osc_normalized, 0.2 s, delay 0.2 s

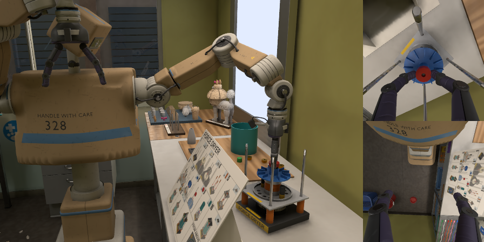R 281 46 475, 0 0 -100, 0 100 0, 126, tips 0 -74 146, 0 74 147. L 280 633 189, 0 1 -100, -87 50 0, 26, tips 0 22 145, 0 -21 146. Base. Camera 1141 190 576, -95 16 -26, 17 99 -2

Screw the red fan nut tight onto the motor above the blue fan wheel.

[0.003, 0.001, -0.001, 0.000, 0.000, 0.000, -1.00, 0.000, 0.000, 0.000, 0.000, 0.000, 0.000, 0.004, 0.000, -0.003, -0.005, -0.003, -0.617, 0.83, 0.000, -0.040, -0.031, 0.000, 0.050, -0.056, 0.000, 0.000, 0.000]
